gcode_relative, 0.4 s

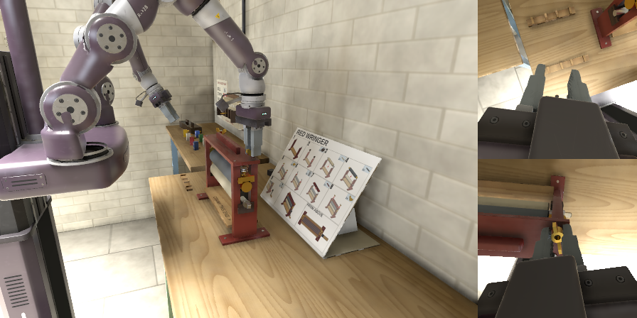R 479 -157 270, 1 0 -100, 28 -96 0, 17. L 335 404 276, 49 -25 -84, -45 -89 1, 34. Base. Camera 184 -898 499, 31 90 -30, 95 -32 -1

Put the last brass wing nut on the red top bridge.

T1 G91 G1 X0.2 Y0.4 Z-2.1 A0.2 B-0.1 C-24.8 S7.8
